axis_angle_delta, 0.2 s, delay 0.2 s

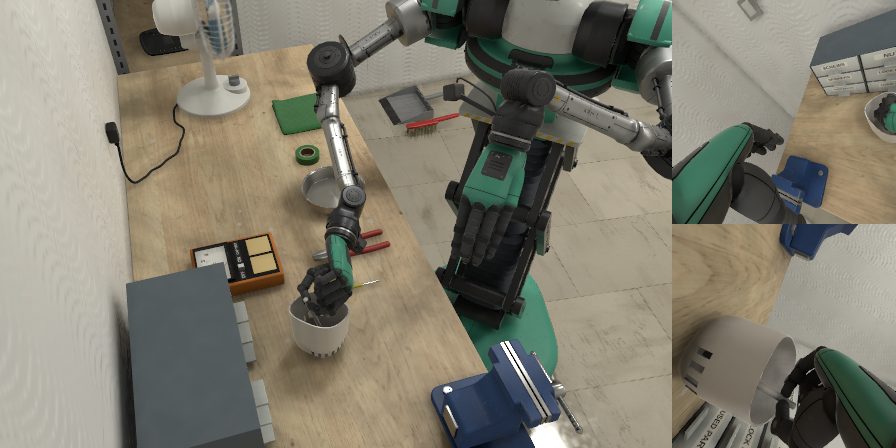R 711 -184 117, 86 -42 -30, 44 90 1, 0, tips 18 36 107, 19 54 108, 7 45 63, -10 43 56, -22 42 51. L 593 61 327, 0 0 -100, -100 0 0, 96, tips 15 12 123, 21 -106 124, 4 -106 125, -13 -107 122, -28 -104 102. Camera 1282 211 1011, -62 -35 -70, -48 88 -2

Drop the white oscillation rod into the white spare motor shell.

right position: 0.0 0.0 -0.2; gripper: 0.0; thumb: 0.1 0.6 -0.3; index: 0.1 -0.4 -0.2; middle: 0.0 0.0 0.0; ring: 0.0 -0.1 0.0; little: 0.0 0.0 0.0
left position: 0.0 0.0 0.0
